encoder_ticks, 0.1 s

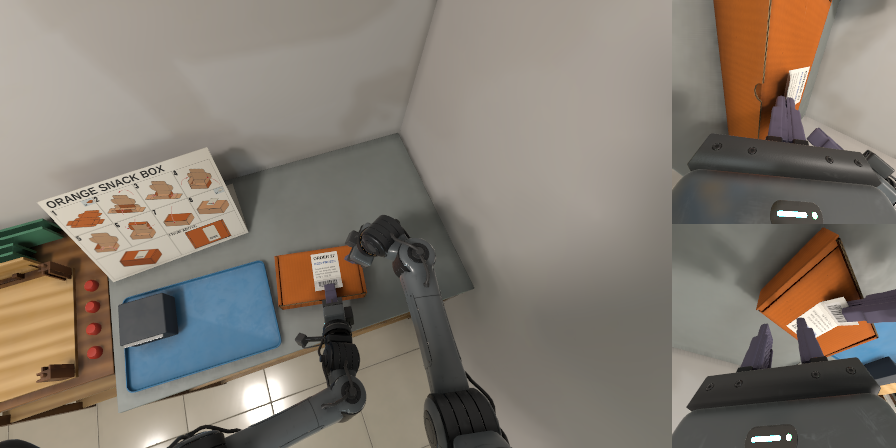R joints 15 -7 -18 69 -39 -72 -21, 480 19 140, 8 27 -96, -98 19 -3, 36. L joints -9 -7 -51 64 65 -12 -68, 376 62 91, 79 30 -53, 49 19 85, 0. Torso joints 689. Base. Head 12 68. Camera 216 12 977, 37 8 -93, 21 -98 0
2223,1969,1845,2831,1599,1229,1806,36,1951,1973,1468,2778,2792,1910,1273,0,689,0,0,2048,2184,2821

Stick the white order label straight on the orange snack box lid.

2224,1966,1811,2819,1624,1243,1811,36,1950,1973,1468,2780,2792,1907,1270,0,689,0,0,2048,2182,2821
